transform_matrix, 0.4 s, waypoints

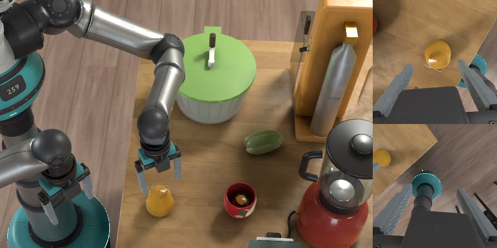R 397 -68 282, 0 0 -100, 0 -100 0, 80. L 405 168 119, 9 -2 -100, -29 -96 -1, 80. Camera 995 -283 1418, -43 39 -82, 67 74 0
right matrix: 1.000 0.000 -0.001 0.397 0.000 -1.000 0.000 -0.068 -0.001 0.000 -1.000 0.282; gripper: 0.080
left matrix: 0.953 -0.288 0.088 0.405 -0.288 -0.958 -0.015 0.168 0.089 -0.011 -0.996 0.119; gripper: 0.080

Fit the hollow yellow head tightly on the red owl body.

right matrix: 1.000 0.000 0.000 0.397 0.000 -1.000 0.000 -0.068 0.000 0.000 -1.000 0.282
left matrix: 0.953 -0.293 0.077 0.403 -0.292 -0.956 -0.027 0.163 0.082 0.003 -0.997 0.042
